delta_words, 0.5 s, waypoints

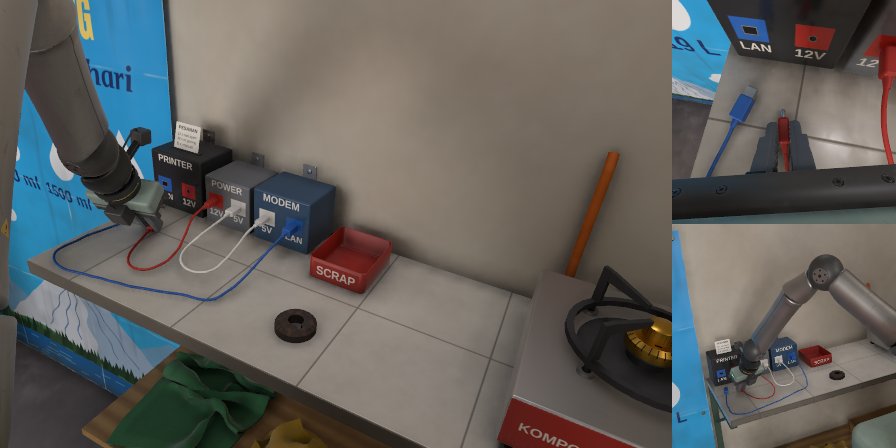R -295 447 770, 12 82 56, 98 0 -21, 11. Camera 464, 4 48 88, 100 -8 0

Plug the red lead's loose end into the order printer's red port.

R right 1 up 15 close 11
